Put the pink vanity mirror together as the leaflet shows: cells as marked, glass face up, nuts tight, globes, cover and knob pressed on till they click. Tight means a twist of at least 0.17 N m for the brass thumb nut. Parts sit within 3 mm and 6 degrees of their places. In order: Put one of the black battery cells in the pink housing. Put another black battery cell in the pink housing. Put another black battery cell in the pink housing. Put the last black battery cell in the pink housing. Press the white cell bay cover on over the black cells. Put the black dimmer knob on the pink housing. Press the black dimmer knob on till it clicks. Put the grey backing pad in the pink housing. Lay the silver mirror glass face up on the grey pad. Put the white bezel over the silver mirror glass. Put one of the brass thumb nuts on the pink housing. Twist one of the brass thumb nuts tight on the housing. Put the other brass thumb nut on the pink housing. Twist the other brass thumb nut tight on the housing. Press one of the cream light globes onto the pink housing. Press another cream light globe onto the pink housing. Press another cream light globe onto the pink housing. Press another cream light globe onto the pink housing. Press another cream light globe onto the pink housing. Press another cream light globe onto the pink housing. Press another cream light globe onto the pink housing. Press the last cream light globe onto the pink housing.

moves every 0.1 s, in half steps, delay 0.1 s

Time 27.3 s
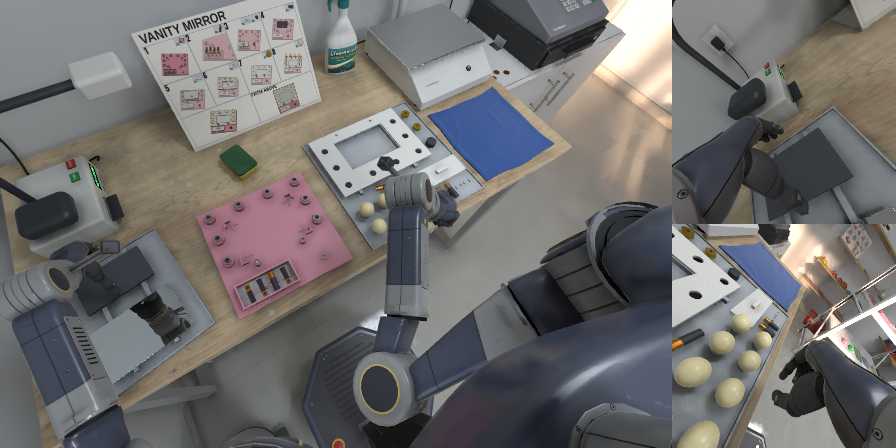C564 R563664335503600493586501550008t515530624i515563626m506543574r490540566l479539559e527627245 L380668300500600500564500423096t515512623i521394624m504394625r487393622l472396602e434634214

R590494588508500503500
R588494589508500503500
R580504581
R568518569505498502500
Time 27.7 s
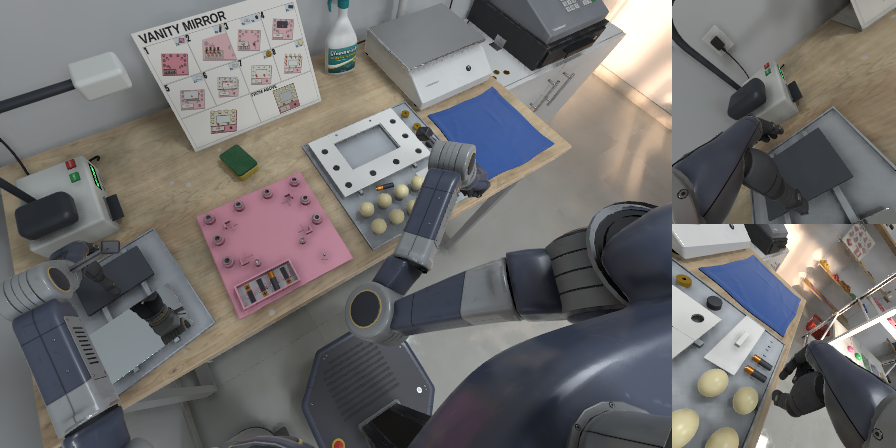C564 R582663354501600498586500551008t515530624i515563626m506543574r490540566l479539559e524633271 L380668300500600500564500423096t515512623i521394624m504394625r487393622l472396602e434634214

R546528546
R519536518e509508511
R503528503503500501500
R500512500
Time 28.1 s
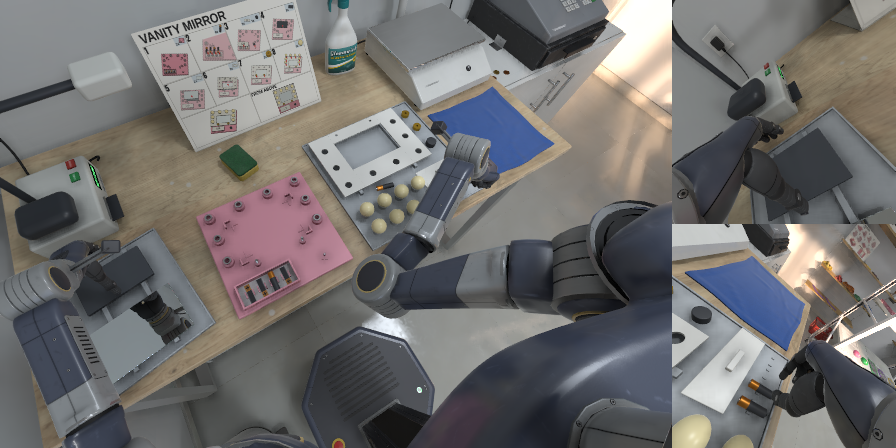C564 R590670362500600499586500551008t515530624i515563626m506543574r490540566l479539559e527635284 L380668300500600500564500423096t515512623i521394624m504394625r487393622l472396602e434634213

hold
hold
hold
hold
R499520498
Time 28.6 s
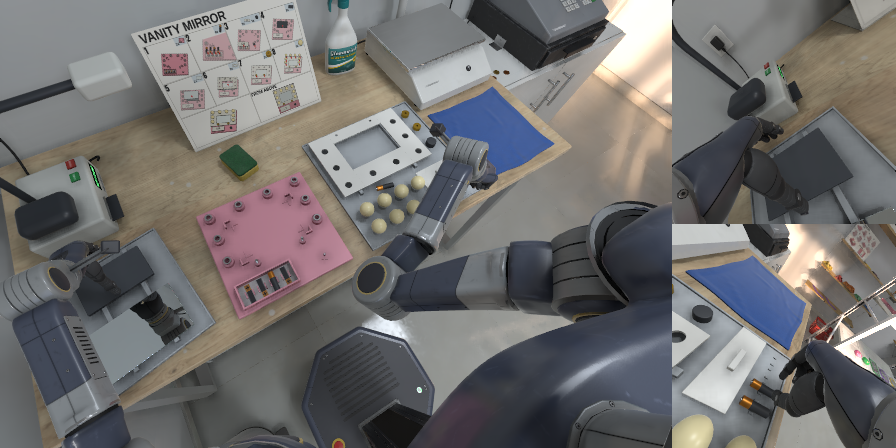C564 R590670362500600500586500551008t515530624i515563626m506543574r490540566l479539559e528636283 L380668300500600500564500423096t515512623i521394624m504394625r487393622l472396602e434634214

R497538499
R501540502
R506530504
R505516502
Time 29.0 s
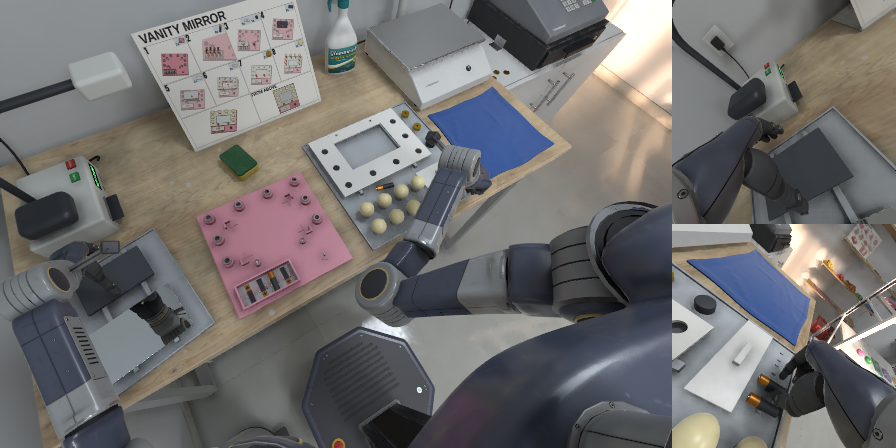C564 R589677363500600500586500551008t515530624i515563626m506543574r490540566l479539559e529638281 L380668300500600500564500423096t515512623i521394624m504394625r487393622l472396602e434634214

hold
hold
hold
hold
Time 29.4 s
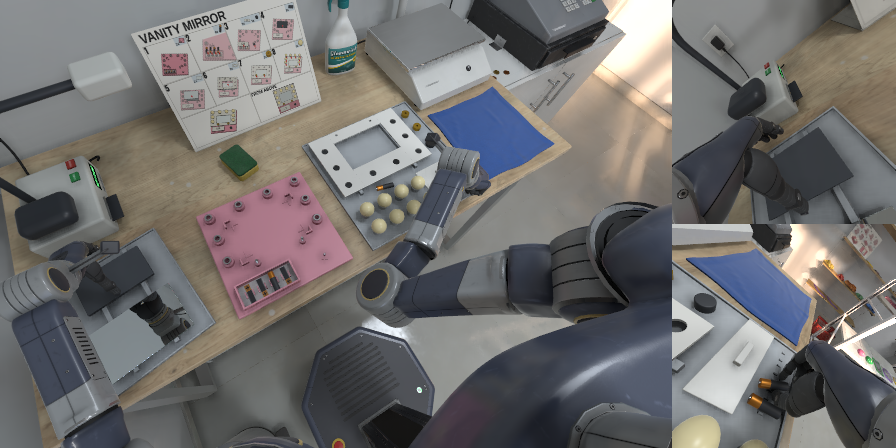C564 R589678363500600500586500551008t515530624i515563625m506543574r490540566l479539559e530638281 L380668300500600500564500423096t515512623i521394624m504394625r487393622l472396602e434634214

Rt500504500i500497500
Rt500505500i500495500
Rt500506500
Rt500507500i501493500
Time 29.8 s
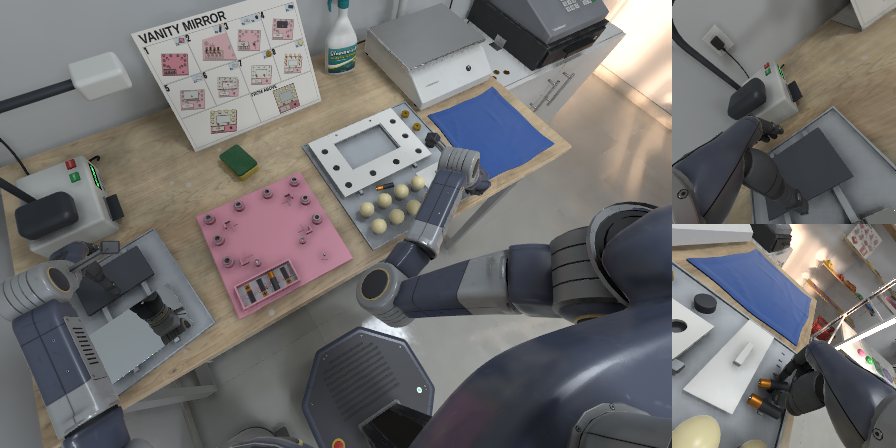C564 R589678363500600501586500551007t515531625i515562626m506543574r490540566l479539559e530638281 L380668300500600500564500423096t515512623i521394624m504394625r487393622l472396602e434634214

Rt500507499i501492499
Rt500502499i501491499
Rt501507498i502491497
Rt501512496i502487495m500500497r500500498l500500498
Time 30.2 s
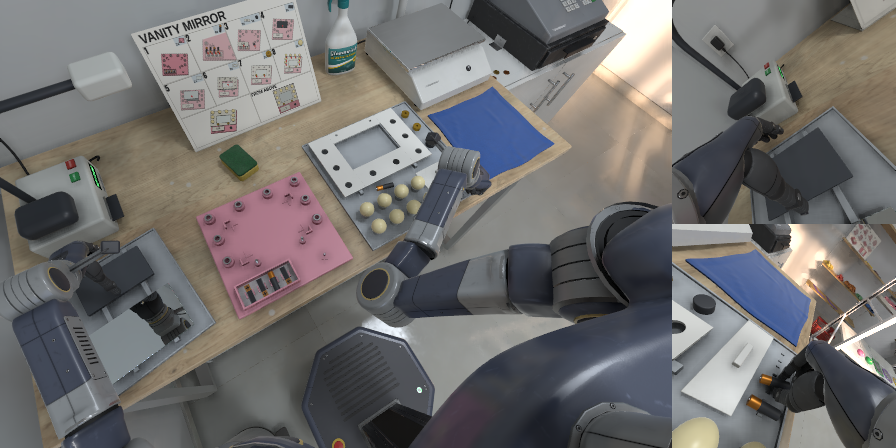C564 R590678363500600501586499551003t515533625i515559627m506543574r490540566l479539559e530638281 L380668300500600500564500423096t515512623i521394624m504394625r487393622l472396602e434634214

Rt502518494i503483493r500500497
Rm500500497r500500497l501500497
R501500497m500500497r500500497
R501482497m500500497r500500497l501500498
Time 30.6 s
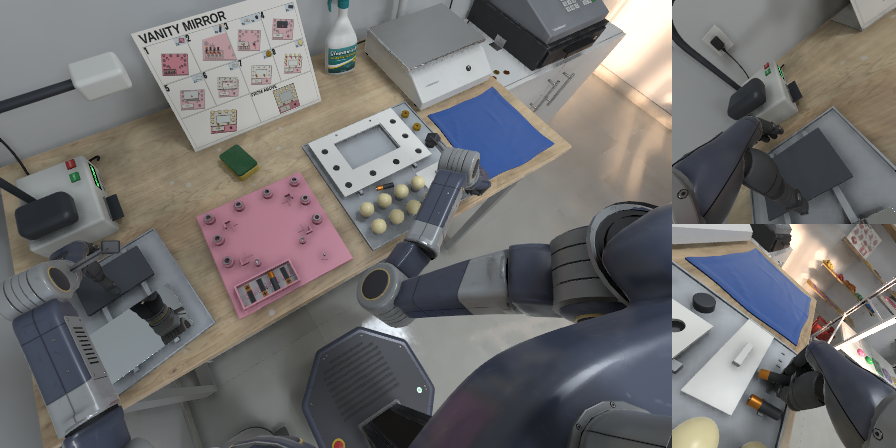C564 R590678363500600500586499551000t515542623i517552624m506543571r490540563l479539556e530638281 L380668300500600500564500423096t515512623i521394624m504394625r487393622l472396602e434634214

R499456498498498501500m500500497r500500497l500500498
R483430496500486500500t501507498i501492497m500500497r500500497l500500498
R459418491500470500500m500500497r500501497l500500498
R426442484500448500500t500500501i500500501m500500507r500500507l500500506
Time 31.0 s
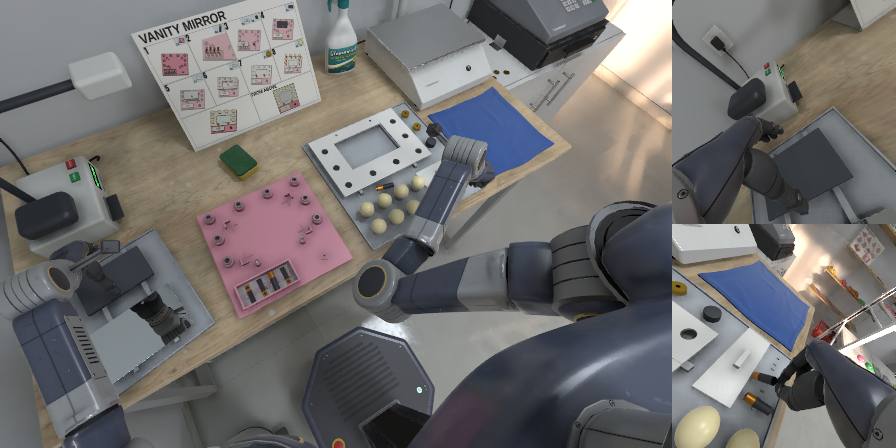C564 R586667362500600500582500558000t515541623i517551624m506544567r490540559l479540554e528636282 L380668300500600500564500423096t515512623i521394624m504394625r487393622l472396602e434634214

R396478479500428500500t500501501e505508426
R387496479500420500500t500502501i500498501r500500506l500500505
R426500486499446503500t501503499i501497499l500500501
Rt501509497i502490497m500500498r500501498l500500498
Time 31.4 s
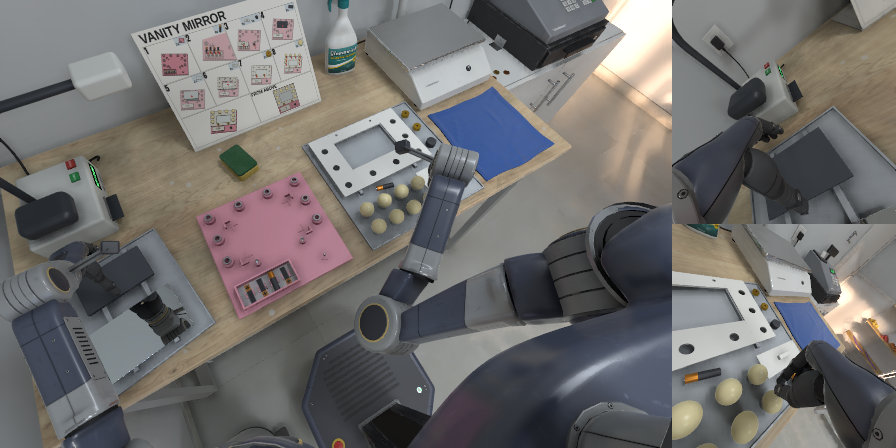C564 R564662358501600500543499591000t515540625i516553626m506544574r490540566l479539560e529638268 L379668300500600500564500423096t515512623i521394624m504394625r487393622l472396602e434634213

Rt502515494i503485494m500500497r500500497
Ri502485494m500500497r500500497l501500497
R502500499t500505498i499494498m500500497r500500497l501501497
Rt500503499i499497499m500500497r500500497
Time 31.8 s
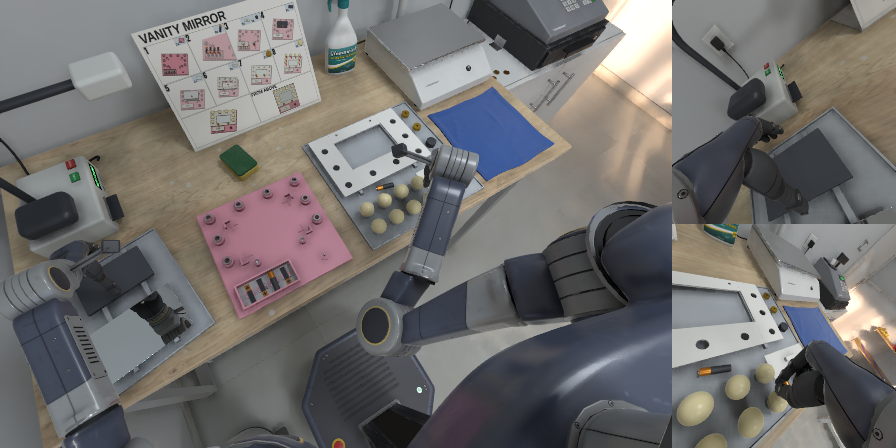C564 R564662358500600500540501592000t514542624i517551625m506544571r490540563l479539557e529638266 L380668300500600500564500423096t515512623i521394624m504394625r487393622l472396602e434634214

R506500499500504500500t501502499i501497499l500500498
R525504507500516500500t501498499i500502500m500500501r499500500l501500500
R544508516500530500500t501491500i499510501m500500504r500500503l500500502
R566514526500548500500t500487500i498515500m500500505r500500504l500500503
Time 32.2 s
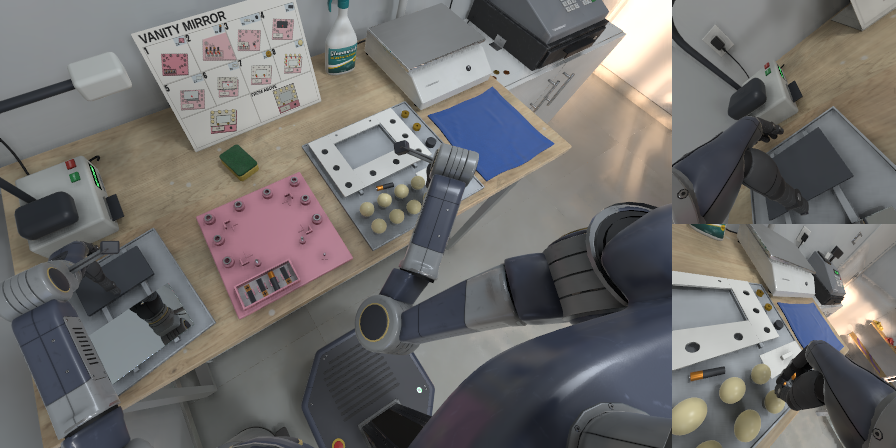C564 R567662359500600500548501588000t514539624i517553626m506544570r490540561l479540555e529638268 L380668300500600500564500423096t515512623i521394624m504394625r487393622l472396602e434634214

R579516532502560499500r500501503l500500503
R577518528502558499500t500494500r500500502
R564518523502548499500r500500502
R543520514500532500500l500499501
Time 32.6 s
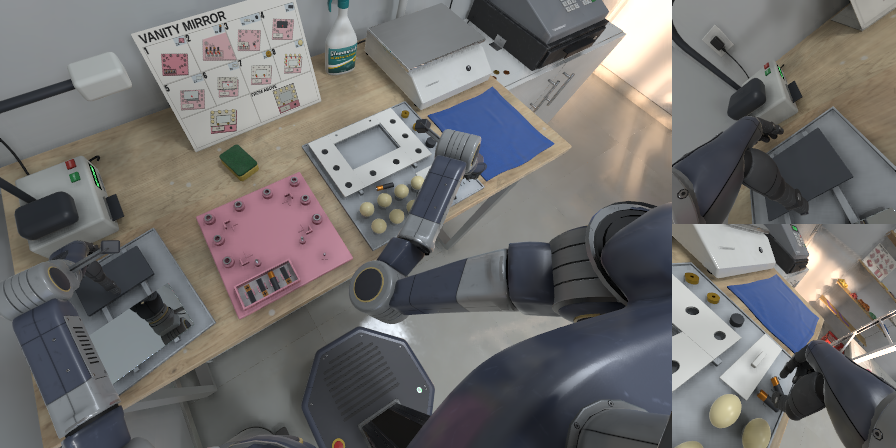C564 R582666366500600500579500561013t514527624i515566626m506544574r490540565l479540558e526635281 L380668300500600500564500423096t515512623i521394624m504394625r487393622l472396602e434634214

R523520508500516500500
R510512502502506499500
hold
R502500499500500500500
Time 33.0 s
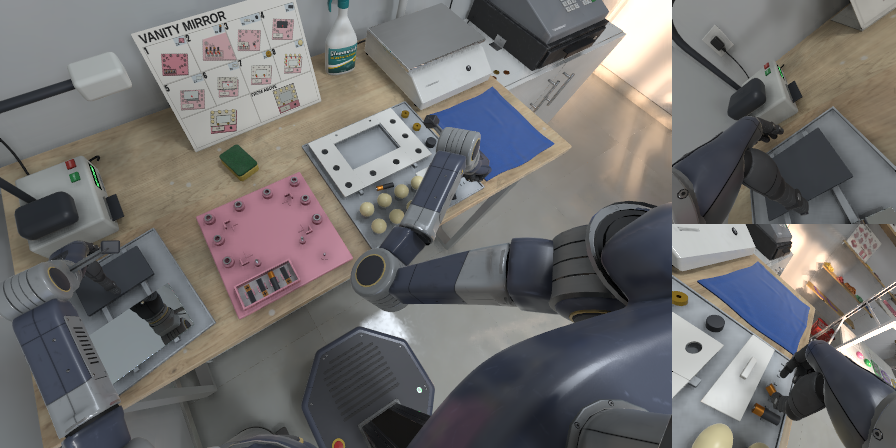C564 R586669367500600501586500552013t515527624i515567626m506544574r490540566l479539559e527635286 L380668300500600500564500423096t515512623i521394624m504394625r487393622l472396602e434634213

R504500498
R504504498
R504514498
R504526498t501501500
R504534498498500501500e505506496
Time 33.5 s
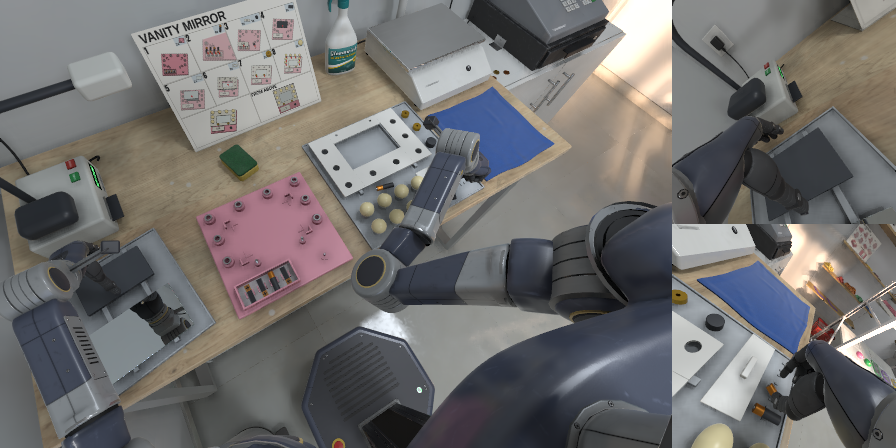C564 R587671367500600500586500552013t515527624i515567626m506544574r490540566l479539559e527635286 L380668300500600500564500423096t515512623i521394624m504394625r487393622l472396602e434634214

R504534498t500501500e503504497
R503526501
R502516499
R504508498
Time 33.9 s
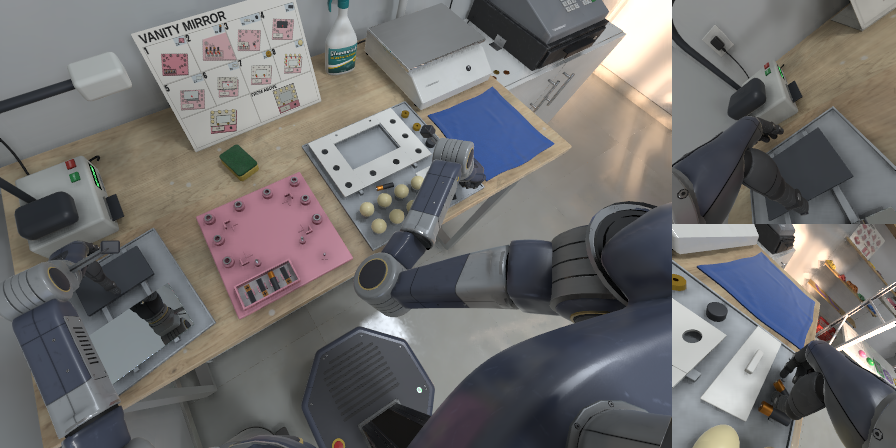C564 R587678367500600499586501552012t515528624i515567626m506544574r490540566l479539559e529637285 L380668300500600500564500423096t515512623i521394624m504394625r487393622l472396602e434634214

hold
hold
Rt500499500
R501506497t500503500i500496500
R498506496
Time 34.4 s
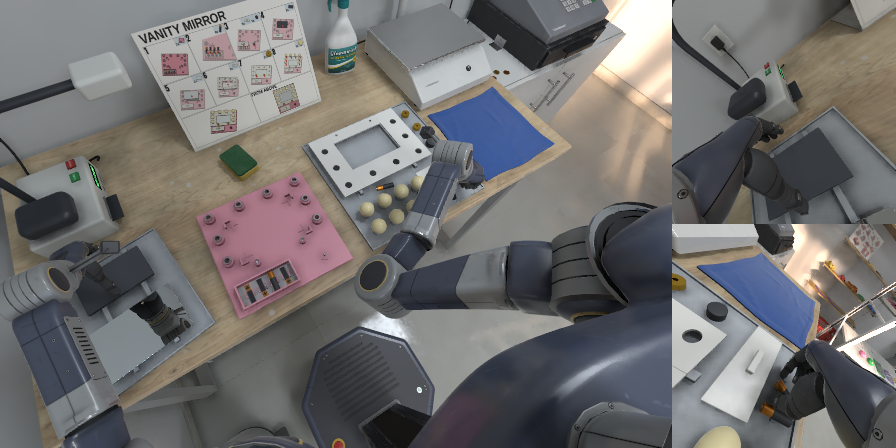C564 R587678368500600500586500552012t515528624i515566625m506544574r490540566l479539559e529637284 L380668300500600500564500423096t515512623i521394624m504394625r487393622l472396602e434634214

R496506495i500495500
R495506493t500503501i501493500
Rt500503500i501492499
R498508494t500504500i501489499
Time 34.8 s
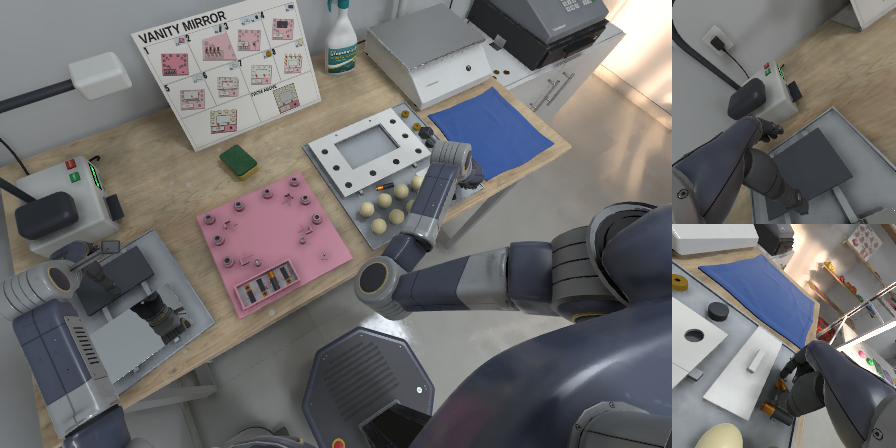C564 R586678367501600501586499552009t515531625i515567627m506544574r490540566l479539559e529637283 L380668300500600500564500423096t515512623i521394624m504394625r487393622l472396602e434634214

R498508494t500505500i501488499
Ri502487498
Rt500504500i502485498
Rt500502499i502487497
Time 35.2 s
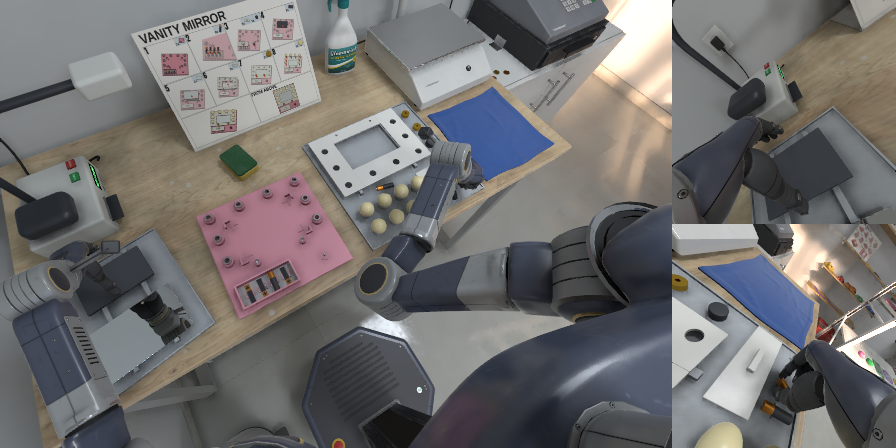C564 R586678367501600501586499552004t516535625i515564628m506544574r490540566l479539559e529637283 L380668300500600500564500423096t515512623i521394624m504394625r487393622l472396602e434634214

Rt500507497i502483495m500500499r500500498l500500499
R498504496t500512495i503479493m500500497r500500497l501500497
R498502494t501515495i504480493
R498500496m500500497r500500497l501501497
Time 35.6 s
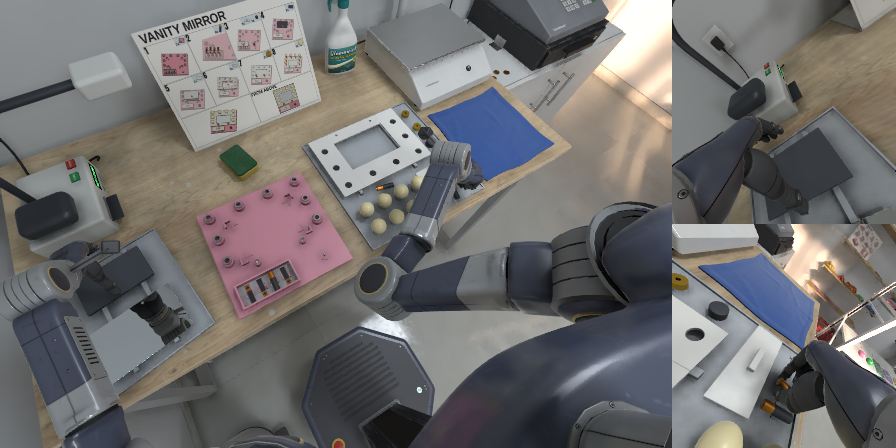C564 R586678367500600500586500552000t516536624i515559627m506544572r490540564l479539557e529637283 L380668300500600500564500423096t515512623i521394624m504394625r487393622l472396602e434634214

Rt501513496i503482494m500500497r500500497
Rt501514495m500500497r500500497l500500498
Rt503514495i501484494m500500497r500500497l500500498
hold
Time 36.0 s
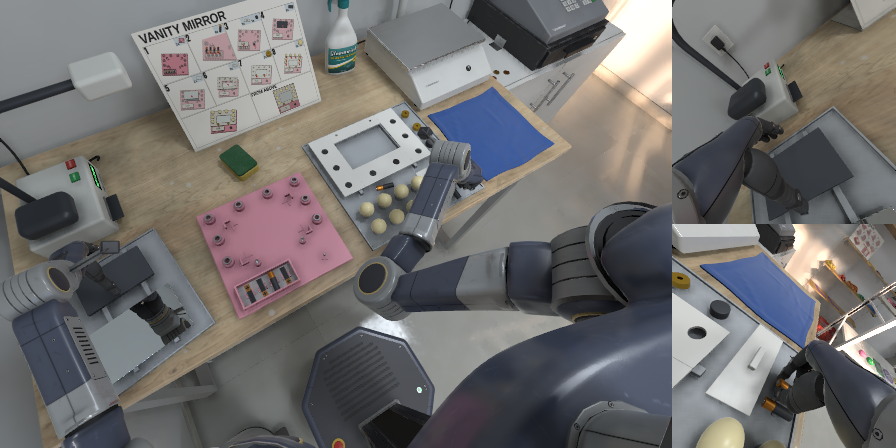C564 R585678367500600500586500552000t514535624i517557627m506544568r491540561l479540555e528637283 L380668300500600500564500423096t515512623i521394624m504394625r487393622l472396602e434634213

Rm500500497r500501497l500501498
Rt501510497i501489496m500500497l500501498
Rt501507498i501491497m500500497e524522494
Rt500503499i501495498m500501498r499501499l500501499e549546488
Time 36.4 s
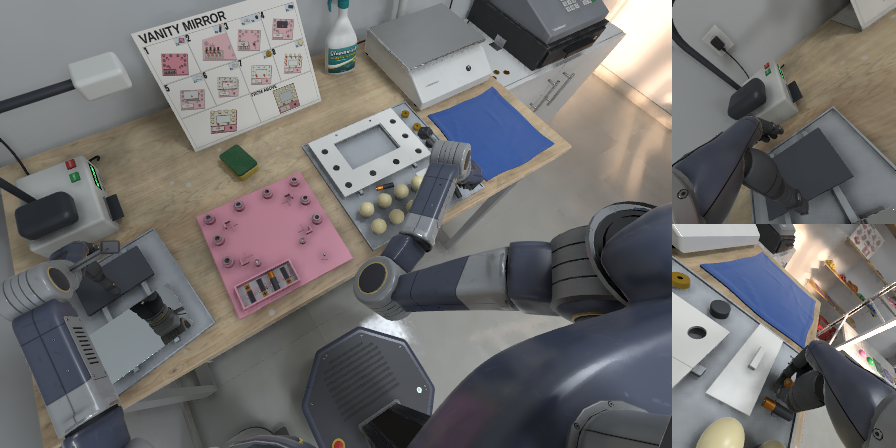C564 R585678367500600500586501552000t515540623i517550625m506544565r491541557l479541552e528637283 L380668300500600500564500423096t515512623i521394624m504394625r487393622l472396602e434634213

Ri501496499e558550488
Ri501495498m500501501r499502500e560544492
Rt500503499i500496498m500500501r500501500e561538496
Rt500504499i500495498l500500501e560534498
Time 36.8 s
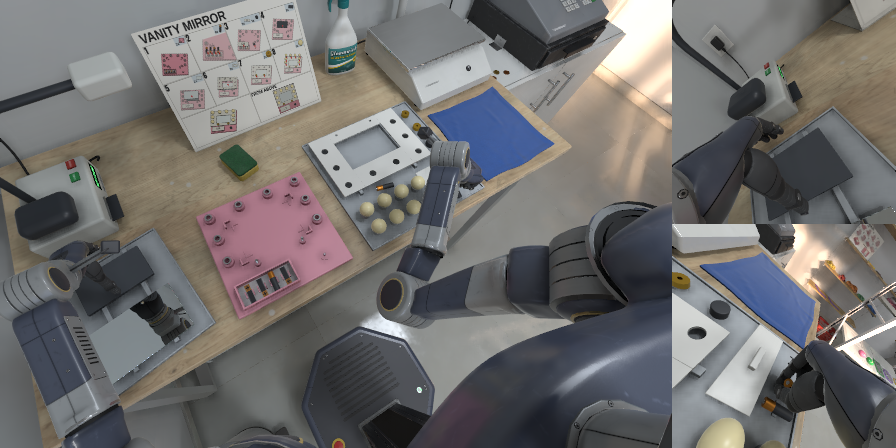C564 R585678367500600500586500551000t515539623i517550625m506545564r490542557l478542551e540647280 L380668300500600500564500423096t515512623i521394624m504394625r487393622l472396602e434634213

R502500499500500500500t500506499i501494498e556530500
Rt500504499i501496499e555524502
Re552518504
Rm500500501r500500501e545514505
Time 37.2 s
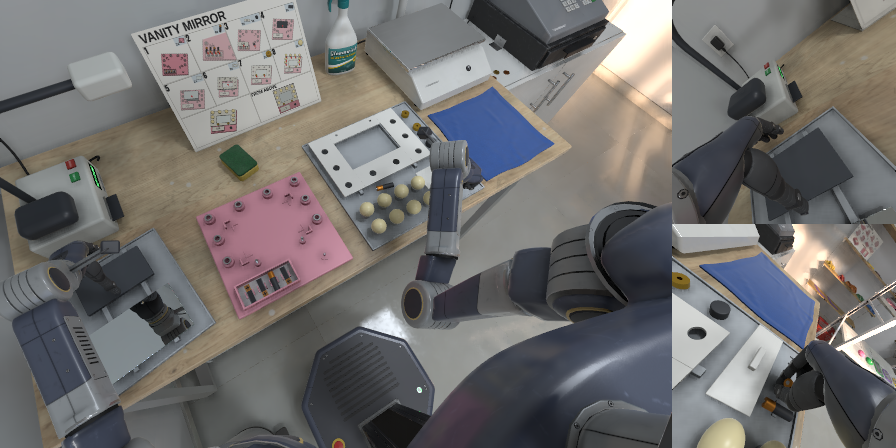C564 R585678367500600500586500551000t515539624i517551625m506545564r490542557l478542552e554654280 L380668300500600500564500423096t515512623i521394624m504394625r487393622l472396602e434634214

R504496498e535510507
R504476498i500495498e508502514
R501448497
R496420495500496500500l501499500
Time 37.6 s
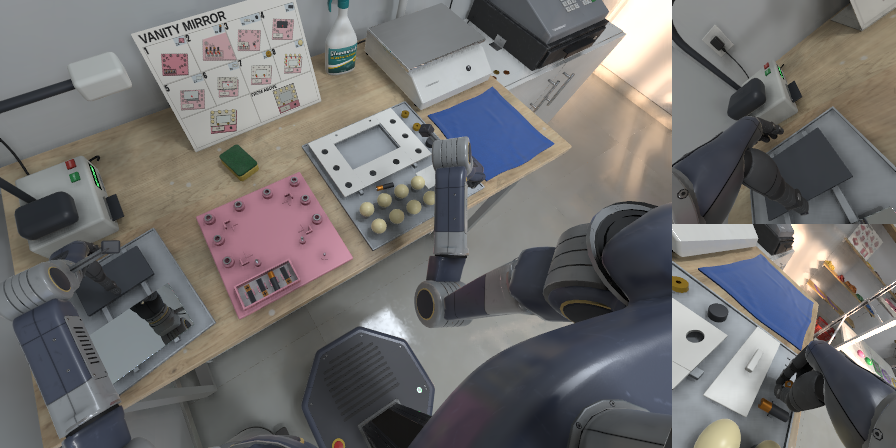C564 R586674366500600499586500551000t515539623i517550625m506545565r490542558l478542552e561656281 L380668300500600500564500423096t515512623i521394624m504394625r487393622l472396602e434634214

R487408484500486500500
R462434451503464501500t501505498i501495498
R437468423503440503500t501507498i501493498m500500499r500500499l500501500
R447490431503446501500t501509498i501491497l500501499
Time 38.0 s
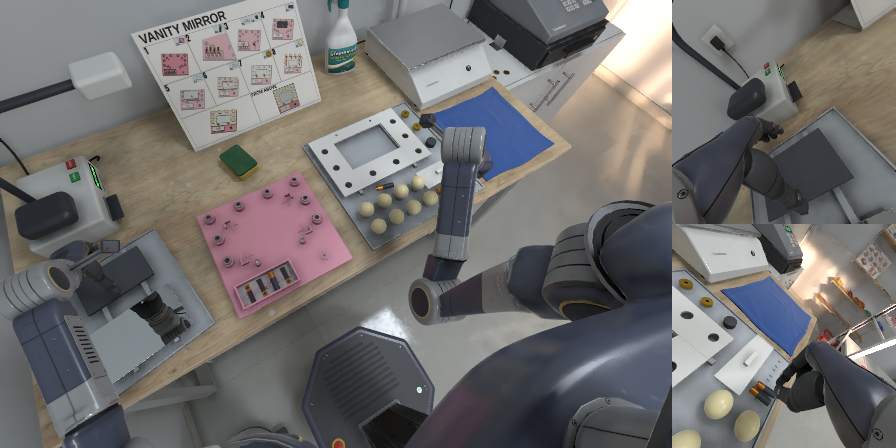C564 R579658360500600501574499567000t515539623i517550625m506545565r490542558l479541552e558655282 L379668300501600500564500423096t515512623i521394624m504394625r487393622l472396602e434634214

R477500466501474502500t501510497i502490496m500500498r500501498
Rt501512496i502488495
Rt502513496i503487495
Rt501507498i501493498m500501498r499501498l500501498
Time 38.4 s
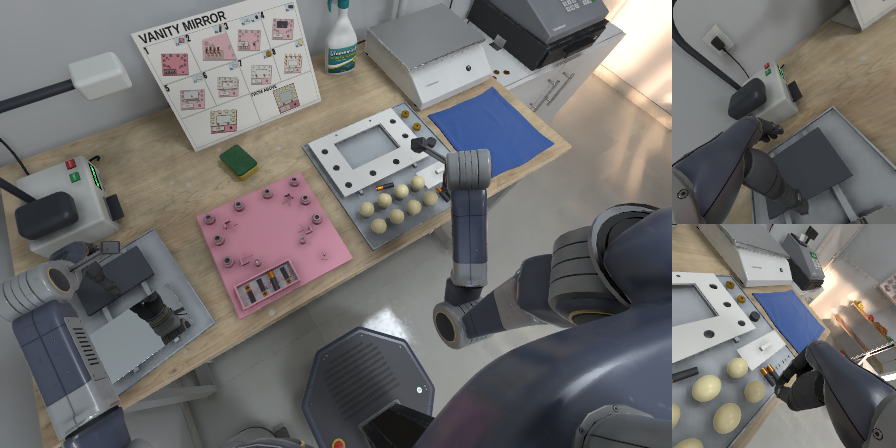C564 R573658353499600502560499580000t514540624i517549625m506545563r490543556l478542551e570658273 L380668300500600500564500423096t515512623i521394624m504394625r487393622l472396602e434634214

R504500498500500500500t500501499i498498499m500501500r499500500l500500499
R505498496t500503499i497498499m500499502r500499502l501499502
Ri499499499m500499504r500498504l501498504
Ri500499500m500499504
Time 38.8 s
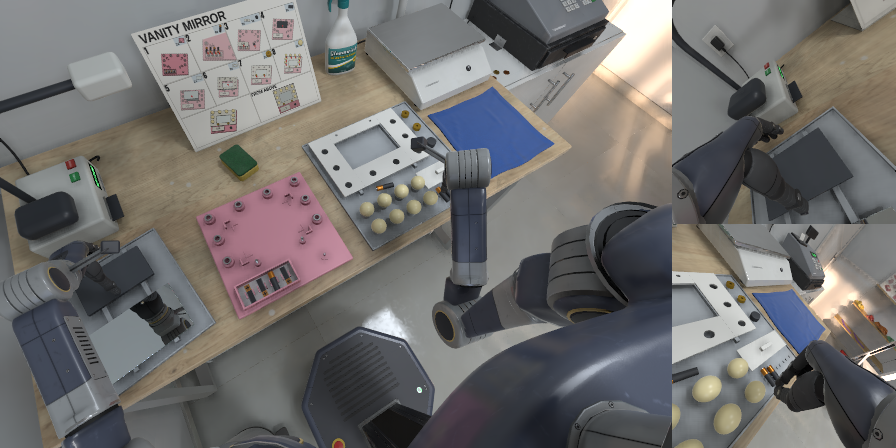C564 R573658353499600502560499580000t514538624i518549625m506545564r490542557l478541552e570658273 L380668300500600500564500423096t515512623i521394624m504394625r487393622l472396602e434634214

Rr500499502
Rt501505499m500500502r500500502l500500501
hold
R504500498500496500500m500500501
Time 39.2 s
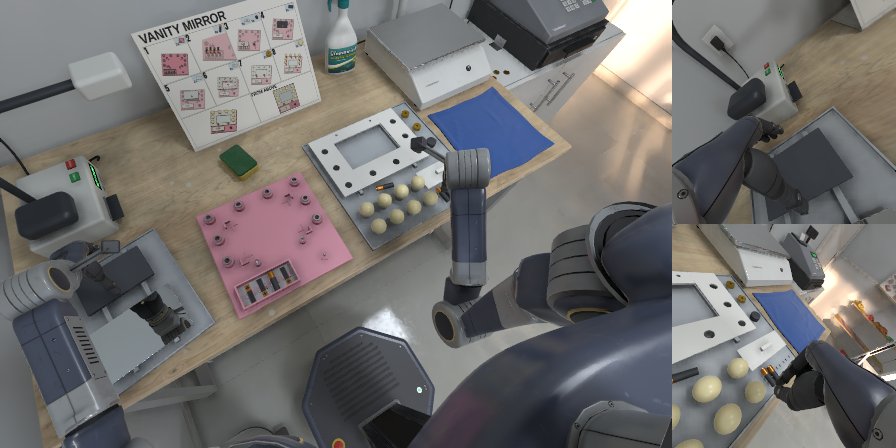C564 R573658353499600502560499580000t515539624i517550625m506544567r490541560l478540554e570658273 L380668300500600500564500423096t515512623i521394624m504394625r487393622l472396602e434634214

R504500500500482500500t500500499i500503500m500499502r500499501l501500502
R508502503500466500500t500494499i499511501m500499505r500500502l500500502
R511506506500448500500t500490500i498516501m500500506r500500502
R513508510500432500500i498512500r500500502l500500502
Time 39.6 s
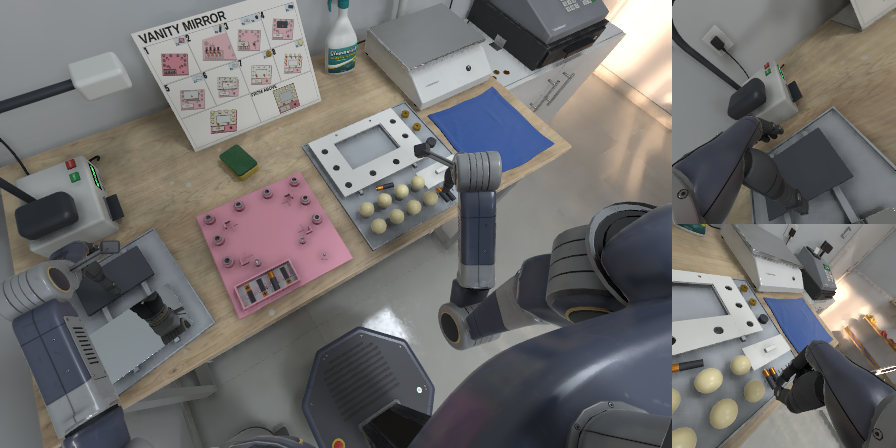C564 R574658354499600501544500590000t514535624i517555626m506543571r490541562l478540556e573659272 L380668300500600500564500423096t515512623i521394624m504394625r487393622l472396602e434634214

R515508509502426499500t500496500r500500502
R515508509502424499500t500499500r500500502
R513506510500424500500l500500501
R513506510500424500500r500499501
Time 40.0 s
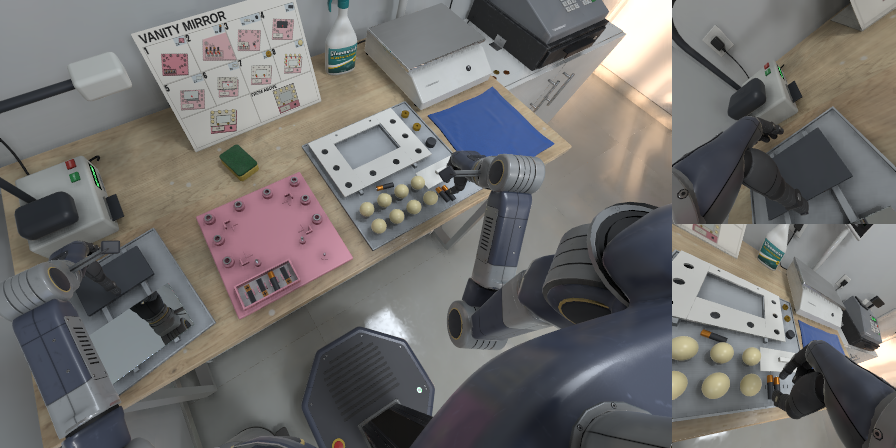C564 R577660356499600500489500599010t514529624i515564626m506544574r490541565l478540558e576659271 L380668300500600500564500423096t515512623i521394624m504394625r487393622l472396602e434634214

R513508510502422499500r500499501
R512508508502424499500t501501500l501499501
R512506508502434499500
R512504508502444499500t500501500
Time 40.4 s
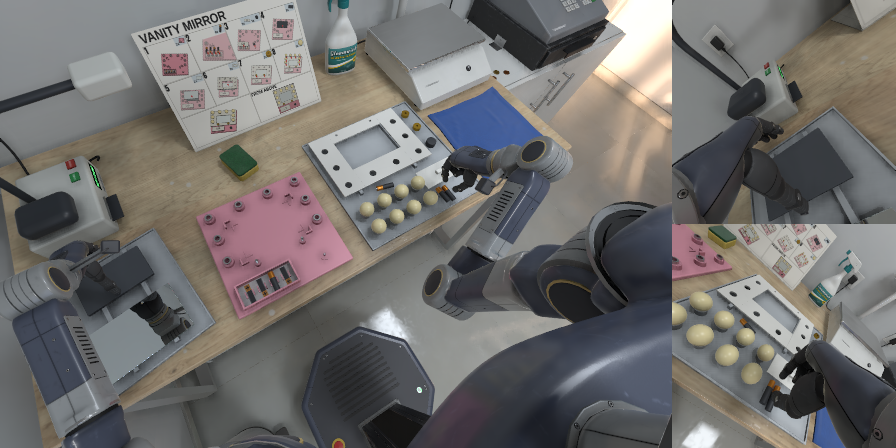C564 R579662358499600501437499578010t515529624i515564626m506544574r490540566l478539559e566656287 L380668300500600500564500423096t515512623i521394624m504394625r487393622l472396602e434634214

R511502506499450498500e525490548
R509502505499460498500e560504518
R507504501500470500500e574510499
R506504499500474500500e569508494
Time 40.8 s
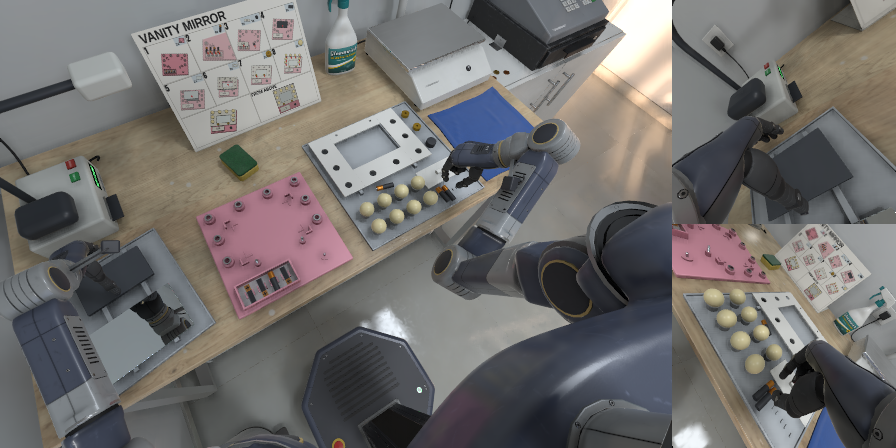C564 R581662360500600501414500552009t515530624i515564626m506544574r490540566l479539559e572654297 L380668300500600500564500423096t515512623i521394624m504394625r487393622l472396602e434634214

R505504502500476500500e565502499
R503504503501474502500e559498501
R505504502501468502500e563494506
R506504504500460500500e573486512
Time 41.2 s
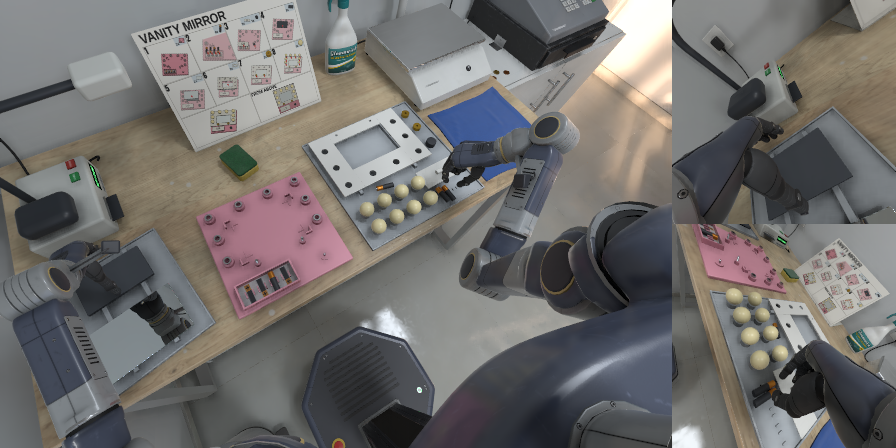C564 R581663360499600501406499533009t515530624i515564626m506544574r490540566l479539559e586655296 L380668300500600500564500423096t515512623i521394624m504394625r487393622l472396602e434634214

R509504505500456500500e577478517
R511506506500450500500e579470523
R511508506500436500500e586458533
R509510507500430500500e583448541
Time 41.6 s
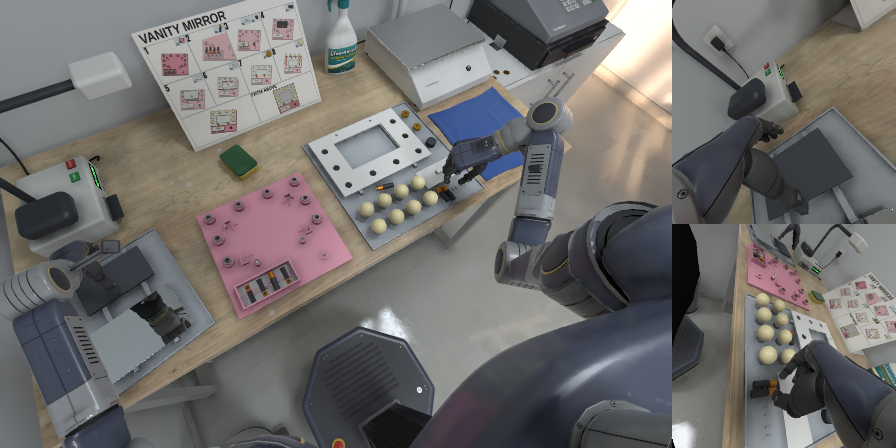C564 R583665362500600501400500496009t515530624i515564626m506544574r490540566l479539559e603651300 L380668300500600500564500423096t515512623i521394624m504394625r487393622l472396602e434634214

R509512507500438500500e566446542
R509512505500450500500e545454535
R508514503500466500500e530466524
R504512500500480500500e519478514
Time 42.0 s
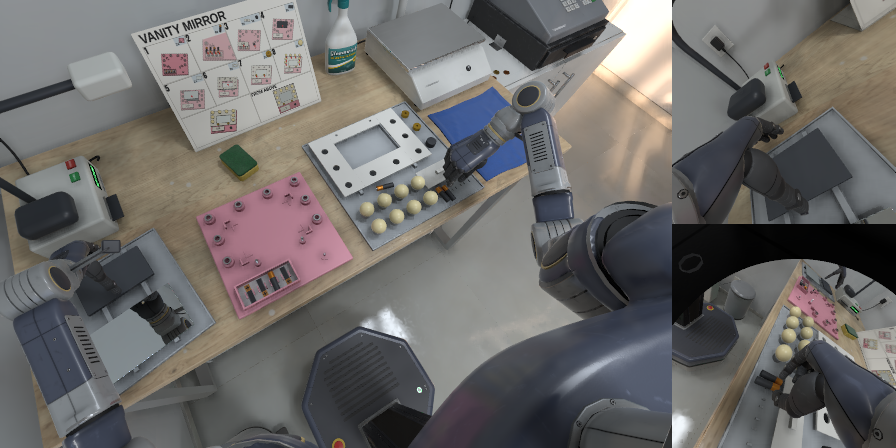C564 R585668364500600500411500454009t515530624i515564626m506544574r490540566l479539559e618640308 L380668300500600500564500423096t515512623i521394624m504394625r487393622l472396602e434634214

Re509488507
hold
hold
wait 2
R499500498
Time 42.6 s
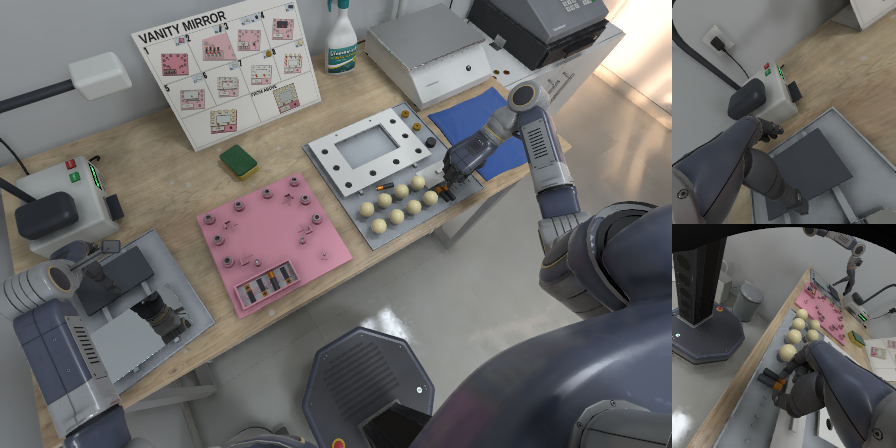C564 R585669364500600500414500449009t515530624i515564626m506544574r490540566l479539559e620637309 L380668300500600500564500423096t515512623i521394624m504394625r487393622l472396602e434634214

hold
R499500498
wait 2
R501512497e506496499
R501524497e512494497
R502524499e512492497
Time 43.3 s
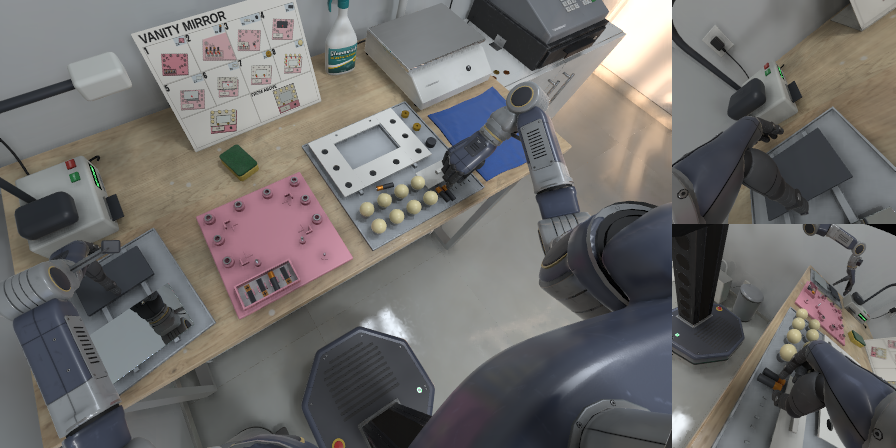C564 R585670364500600500414500449009t515530624i515564626m506544574r490540566l479539559e621637309 L380668300500600500564500423096t515512623i521394624m504394625r487393622l472396602e434634214

R503518501e509492501
R504508500e510492502
R507500501e510490504
R510496502e511486506
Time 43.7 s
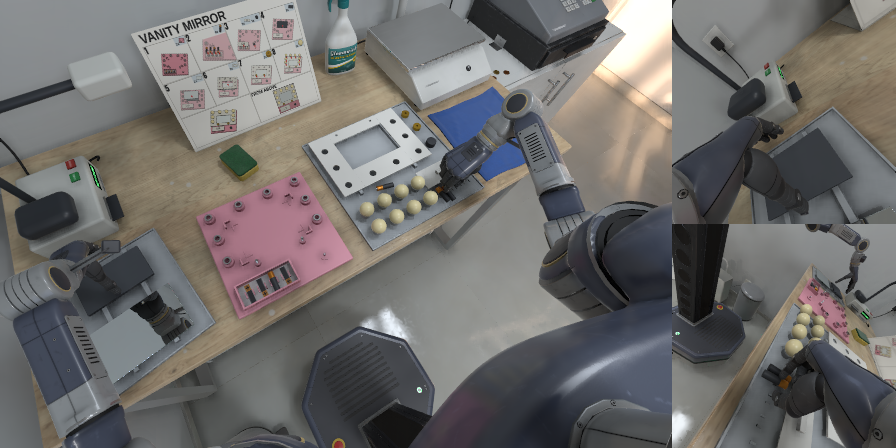C564 R586674364500600500414500449009t515530624i515564626m506544574r490540566l479539559e623635308 L380668300500600500564500423096t515512623i521394624m504394625r487393622l472396602e434634214

R510496504e511484506
R510498504e511484506
R513498505e509486507
R516500506e508490508
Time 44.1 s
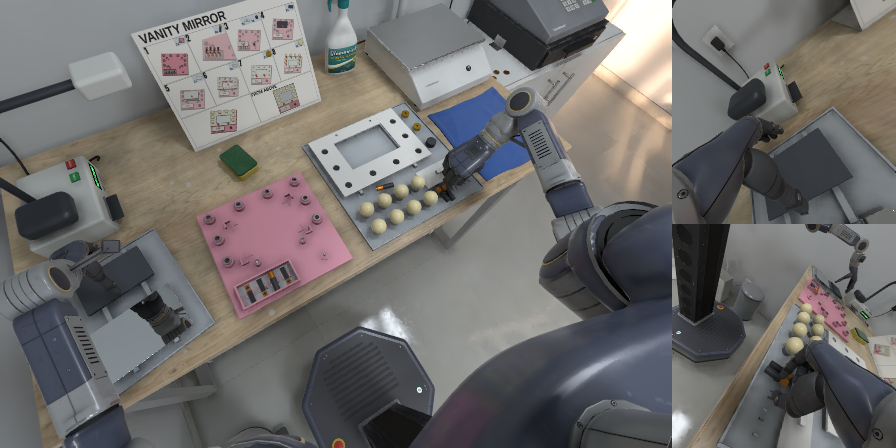C564 R588674365500600500414500449009t515530624i515564626m506544574r490540566l479539559e626632309 L380668300500600500564500423096t515512623i521394624m504394625r487393622l472396602e434634214

R513498505e505492507
R507488497e510488502
R499478487e518482497
R491482480e520484491
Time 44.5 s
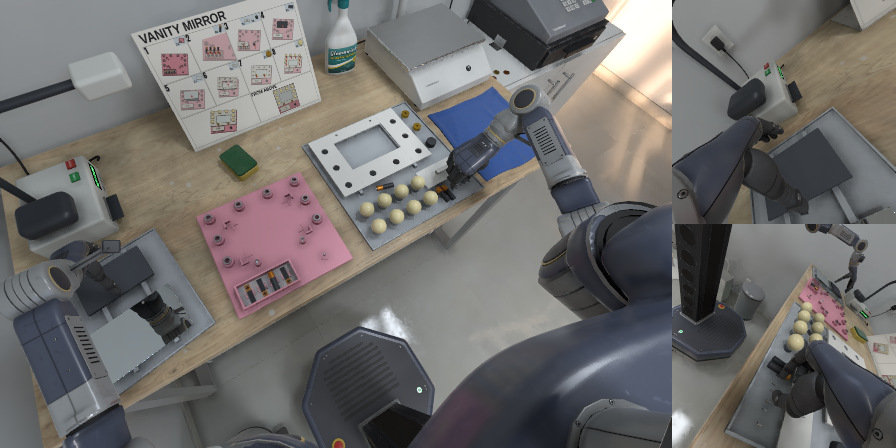C564 R590673366500600500414500449009t515530624i515564626m506544574r490540566l479539559e628630310 L380668300500600500564500423096t515512623i521394624m504394625r487393622l472396602e434634214

R487488475e519488490
R490494482e512492493
hold
hold
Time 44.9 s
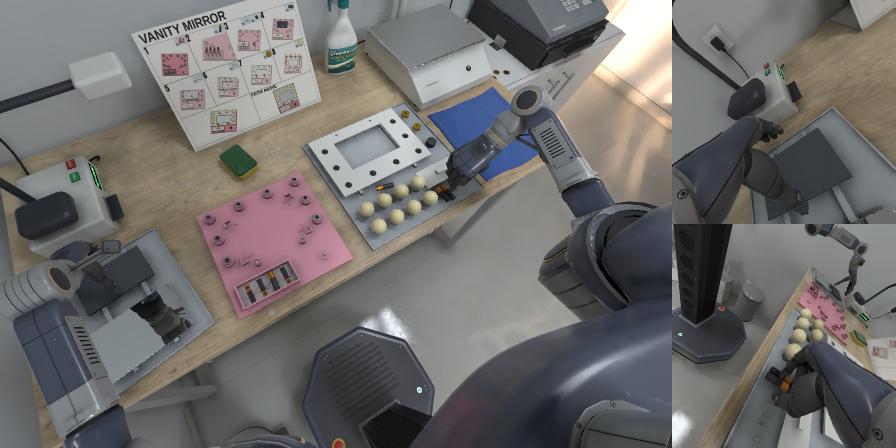C564 R588670362500600500414500449009t515530624i515564626m506544574r490540566l479539559e632627308 L380668300500600500564500423096t515512623i521394624m504394625r487393622l472396602e434634214

hold
R492508506
R484518509501498502500
R488520507
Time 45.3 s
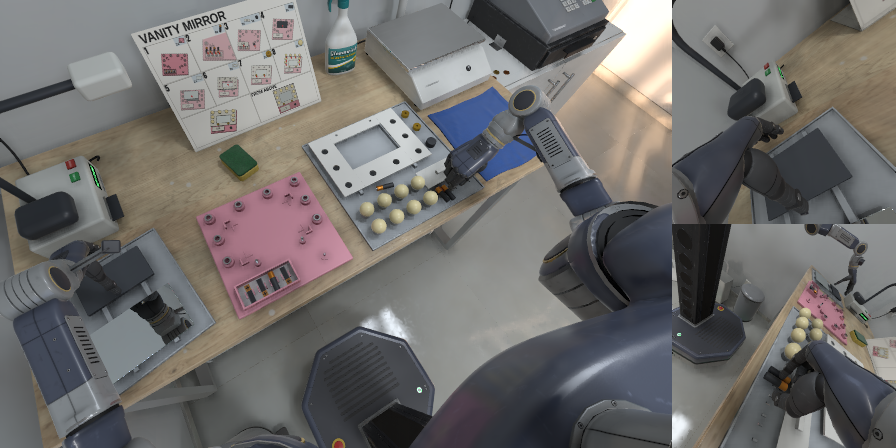C564 R587672363500600500414500449009t515530624i515564626m506544574r490540566l479539559e631627308 L380668300500600500564500423096t515512623i521394624m504394625r487393622l472396602e434634214

R496518502500500500500
R501510497
R501502497
hold
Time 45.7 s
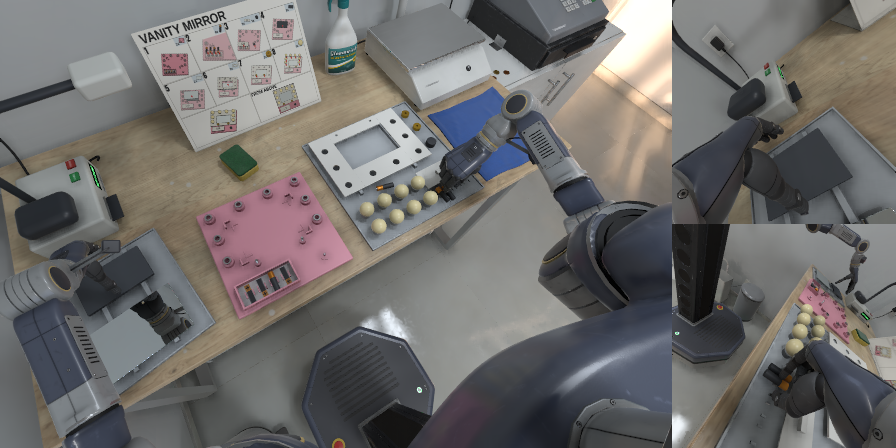C564 R585675364500600500414500448009t515530624i515564626m506544574r490540566l479539559e630628309 L380668300500600500564500423096t515512623i521394624m504394625r487393622l472396602e434634214

hold
R502502499
hold
R502502499
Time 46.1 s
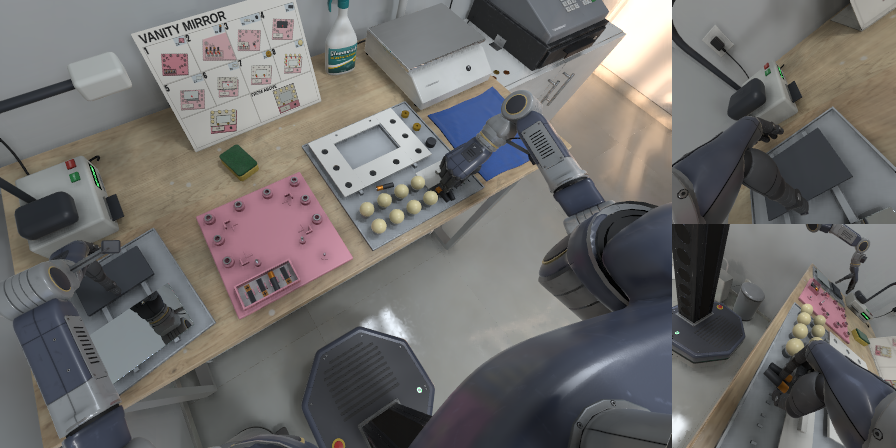C564 R586675364500600500414500449009t515530624i515564626m506544574r490540566l479539559e630628309 L380668300500600500564500423096t515512623i521394624m504394625r487393622l472396602e434634214

R502500499
hold
hold
hold
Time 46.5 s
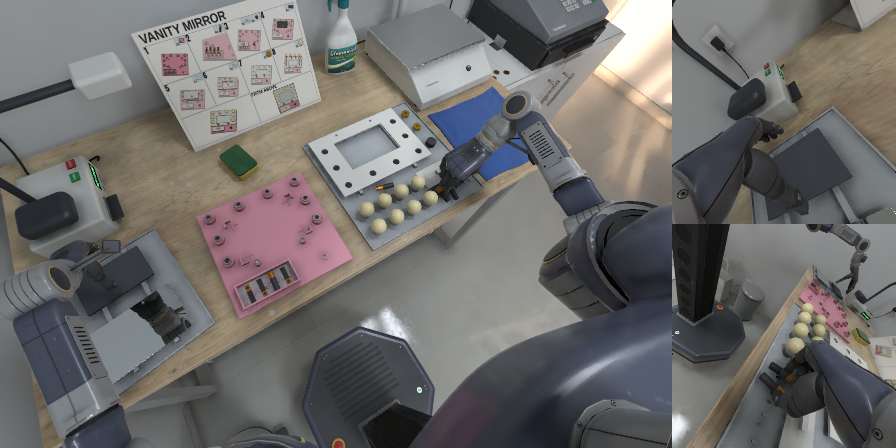C564 R586675364500600500414500449009t515530624i515564626m506544574r490540566l479539559e630628309 L380668300500600500564500423096t515512623i521394624m504394625r487393622l472396602e434634214

R506500493500508500500
R511502491500516500500
R509504492500516500500
R507506491500514500500
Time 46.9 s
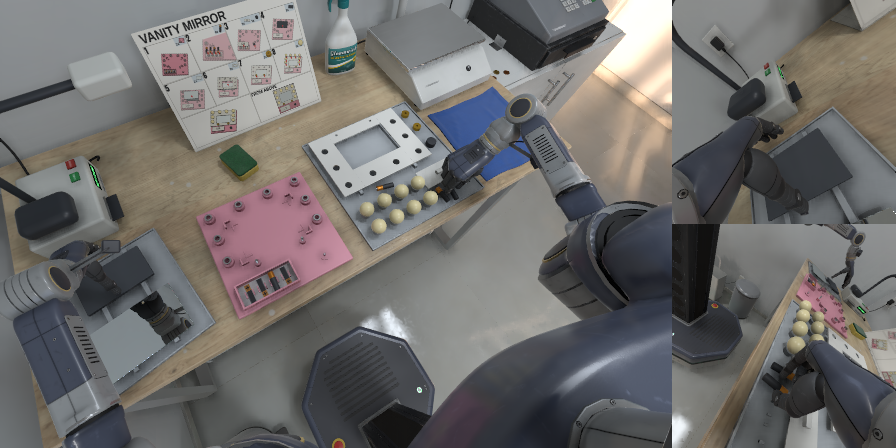C564 R587676363500600500411500455009t515530624i515564626m506544574r490540566l479539559e630629307 L380668300500600500564500423096t515512623i521394624m504394625r487393622l472396602e434634214

R504506494
R501506497
R499506498
R501504497
